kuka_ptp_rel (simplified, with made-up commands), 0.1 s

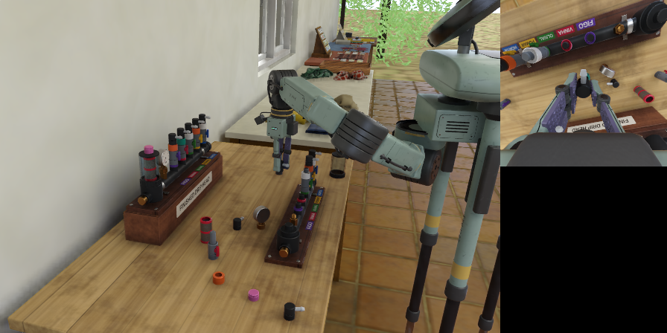R joints -59 112 70 118 61 96 -40, 605 -45 988, 0 0 -100, 41 91 0, 22. Torso joints 614. Base. Camera 559 1189 1459, 10 -93 -36, -99 -12 2

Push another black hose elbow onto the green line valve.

PTP_REL {A1 1.89, A2 0.14, A3 -1.44, A4 1.56, A5 -1.52, A6 0.33, A7 -7.48}
GRIP(10.6)
SET_torso({t1 -1.0})
